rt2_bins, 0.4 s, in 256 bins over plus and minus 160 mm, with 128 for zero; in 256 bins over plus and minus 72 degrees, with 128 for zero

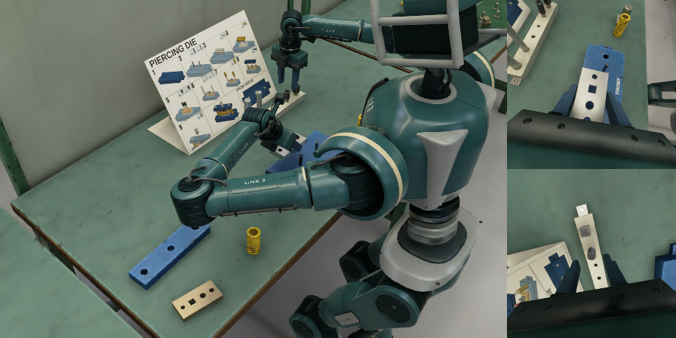R 566 -257 916, 0 0 -100, -100 2 0, 43. L 369 -5 931, 1 -66 -75, -100 0 0, 52. Base. Camera -256 884 1834, 47 -56 -68, -76 -65 0

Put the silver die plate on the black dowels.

0 128 128 128 128 128 128 154 123 123 124 128 128 127 156 128 128 128
